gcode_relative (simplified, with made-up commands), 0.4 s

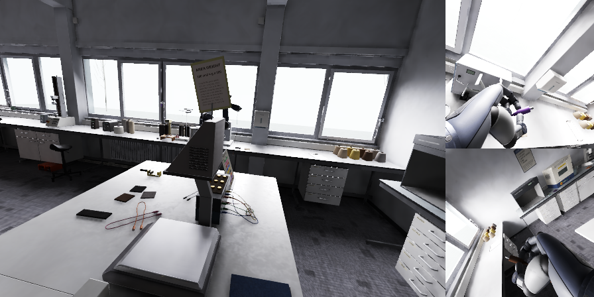R 407 -321 672, 82 44 -38, 43 -90 -10, 2, tips 17 34 106, 19 57 108, 6 44 64, -10 43 56, -22 42 51. L 389 372 673, 82 -43 -38, -43 -90 10, 1, tips 17 -35 106, 19 -57 108, 6 -45 62, -10 -43 56, -22 -42 51. Base. Camera -744 -2474 761, 39 89 -25, 92 -39 7

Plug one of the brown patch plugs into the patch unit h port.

T1 G91 G1 X0.0 Y0.0 Z0.0 A0.0 B0.0 C0.0 S0.0
T2 G91 G1 X0.0 Y0.0 Z0.0 A0.0 B0.0 C0.0 S0.0
M100 (base) 5.2 0.0 -0.4
